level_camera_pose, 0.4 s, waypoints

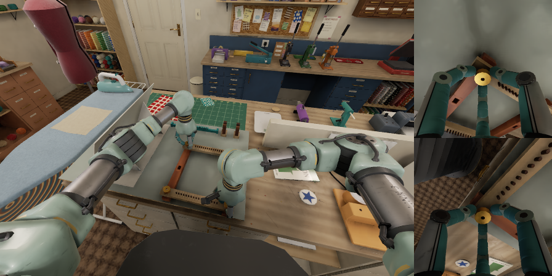R 75 576 244, 0 100 0, 6 0 100, 29, tips 0 -22 146, 20 12 146, -20 11 147. L -94 576 545, 0 100 -1, 61 1 79, 28, tips 0 22 146, 20 -11 147, -19 -12 146. Base. Head 7 44. Camera 1541, 0 70 71, 100 0 0
R519644311500600500506500600029t500500500i500500500m500500500 L476644386500600499561501579028t500500500i500500500m500500500 B500500500 E500500

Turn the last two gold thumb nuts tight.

R519644311500600500423500564034t500497500i502501500m498502500 L476644386500600500471500596034t500503500i502498500m498500500
